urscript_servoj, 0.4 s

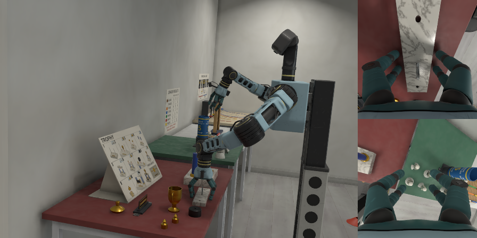R joints 49 76 -28 125 74 -99 107, 455 -345 364, 41 -11 -91, 33 -91 25, 48, tips 19 -32 131, 19 32 131, -19 33 131, -19 -33 131. L joints 43 59 -79 106 -122 69 -126, 384 255 16, 0 0 -100, -100 -6 0, 70, tips 19 43 131, 19 -43 131, -19 -43 131, -19 43 131. Torso joints 729. Base. Camera 120 1843 587, 24 -96 -14, -97 -25 6
servoj([0.8575, 1.3334, -0.4963, 2.1895, 1.2832, -1.7228, 1.8625]) # right
rq_move(144) # right
set_thumb([0.019, -0.032, 0.131]) # right
set_index([0.019, 0.032, 0.131]) # right
set_middle([-0.019, 0.033, 0.131]) # right
set_ring([-0.019, -0.033, 0.131]) # right
servoj([0.7515, 1.0233, -1.3740, 1.8470, -2.1336, 1.2069, -2.1951]) # left
rq_move(95) # left
set_thumb([0.019, 0.043, 0.131]) # left
set_index([0.019, -0.043, 0.131]) # left
set_middle([-0.019, -0.043, 0.131]) # left
set_ring([-0.019, 0.043, 0.131]) # left
set_torso([0.729])
set_base([0.000, 0.000, 0.0000])

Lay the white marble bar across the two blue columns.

set_thumb([0.019, -0.033, 0.131]) # right
servoj([0.7495, 1.0223, -1.3752, 1.8470, -2.1388, 1.2040, -2.1915]) # left
rq_move(137) # left
set_thumb([0.019, 0.031, 0.131]) # left
set_index([0.019, -0.031, 0.131]) # left
set_middle([-0.019, -0.031, 0.131]) # left
set_ring([-0.019, 0.031, 0.131]) # left
set_base([0.000, 0.000, 0.0002])
